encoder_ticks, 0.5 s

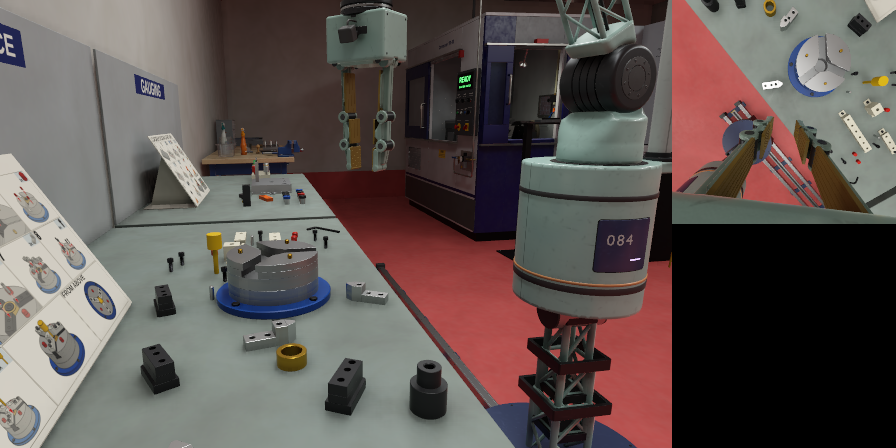R joints 77 24 125 -2 32 -30, 152 -571 244, -2 1 -100, -71 -71 1, 43. Torso joints 219. Camera 977 -755 307, -96 15 -22, 15 99 -1
2926,2322,3468,2021,2410,1706,43,219

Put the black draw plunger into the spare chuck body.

2829,2383,3367,2052,2441,1863,43,219
